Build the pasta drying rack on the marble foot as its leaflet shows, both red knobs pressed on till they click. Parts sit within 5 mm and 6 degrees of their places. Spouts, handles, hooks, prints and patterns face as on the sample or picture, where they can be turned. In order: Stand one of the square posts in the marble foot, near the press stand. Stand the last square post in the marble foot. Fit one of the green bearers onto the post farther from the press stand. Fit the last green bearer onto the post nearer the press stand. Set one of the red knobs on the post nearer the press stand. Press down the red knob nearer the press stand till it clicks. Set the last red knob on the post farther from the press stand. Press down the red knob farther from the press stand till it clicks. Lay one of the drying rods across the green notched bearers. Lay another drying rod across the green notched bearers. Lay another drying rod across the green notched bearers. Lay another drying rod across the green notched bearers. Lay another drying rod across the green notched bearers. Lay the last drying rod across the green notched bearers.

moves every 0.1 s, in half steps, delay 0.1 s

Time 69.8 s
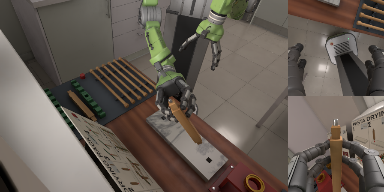C547 R534602331513495401415552486017t518484646i518517646m482517646r482484646e517600470 L565612413486599498421490561126t518574647i518426647m482426647r482574647e618583469

R559504487489474526500
R560510489489474526500
R557512488490474528500
R553516490491474530500
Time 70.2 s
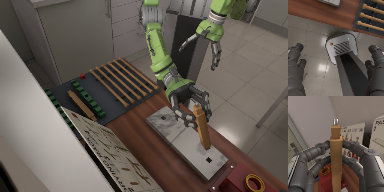C547 R547603328532491406412533467017t518484646i518517646m482517646r482484646e518597463 L565612413486599498421490561126t518574647i518426647m482426647r482574647e618583469

R553516493492474529500
R553520497494474528500
R550524501496476527500
R541528505498478526500t500525488m500464479r500535481
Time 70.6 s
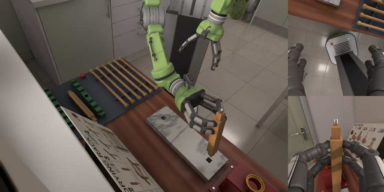C547 R558607327548493413414514451017t518484646i518517646m482517646r482484646e519595455 L565612413486599498421490561126t518574647i518426647m482426647r482574647e618583469

R533530507500480522500
R520528503502486512500
R510524497503494505500
R504514498
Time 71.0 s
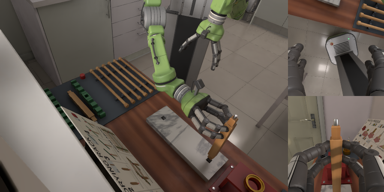C547 R567614327562502422422499438017t518484646i518517646m482516646r482484646e519592450 L565612413486599498421490561126t518574647i518426647m482426647r482574647e618583469

hold
hold
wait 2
R499500503i500463478
R497504504
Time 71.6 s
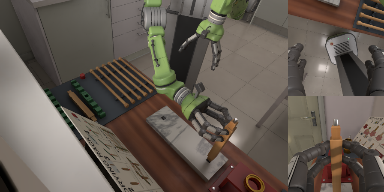C547 R568616327563503422422499437017t518484646i518517646m482516646r482484646e520592449 L565612413486599498421490561126t518574647i518426647m482426647r482574647e618583469

R497506504
R497508504
R497508504
R499508503
